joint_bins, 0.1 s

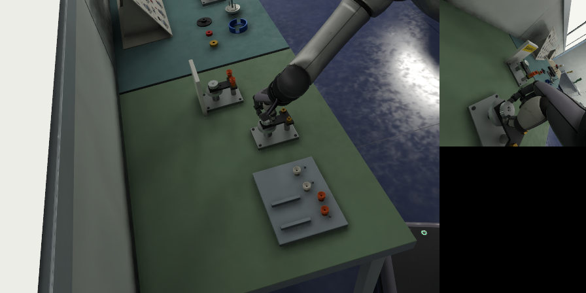R joints 128 9 30 84 101 59 -71, 596 -118 71, 0 0 -100, 66 -75 0, 12, tips 5 22 104, 14 55 105, 6 38 53, -8 36 47. Torso joints 670. Base. Camera 516 628 817, 19 -65 -74, -98 -12 -15

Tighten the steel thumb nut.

129 130 128 131 124 123 124 0 129 128 128 128 128 128 128 128 128 128 128 128 128 128 128 128
